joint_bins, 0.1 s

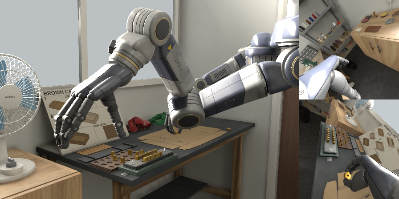R joints 88 97 -119 108 94 -24 -10, 412 -346 83, 0 -1 -100, 92 40 0, 17, tips 15 30 124, 24 61 125, 6 62 125, -10 42 56, -22 42 51. L joints -4 70 48 89 -47 -95 -22, 522 456 263, 0 0 -100, -77 -64 0, 96, tips 15 12 123, 21 -106 124, 4 -106 125, -13 -107 122, -28 -104 102. Torso joints 570. Base. Camera 337 976 406, 15 -98 -13, -99 -15 1

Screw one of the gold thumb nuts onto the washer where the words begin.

113 123 130 126 127 124 123 4 128 128 128 128 128 128 128 128 128 128 128 128 128 128 128 128 128 128 128 128 128 128 255 128 128 128 128 128 128 128 128 128 128 128 128 128 128 128 128 128 128 128
